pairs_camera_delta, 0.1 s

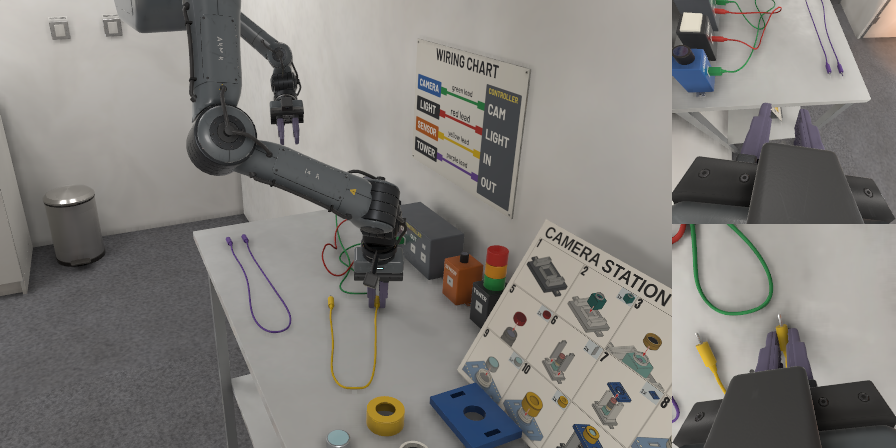R 84 155 1256, 1 79 61, 100 1 -3, 11. L -131 -240 1716, 12 86 -50, -99 7 -12, 30. Base. Camera 685, -1 -91 -42

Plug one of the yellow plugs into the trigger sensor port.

R: position x=+1 y=-11 z=-6 rotation rx=+0.0 ry=+0.9 rz=+0.4 grip=-11
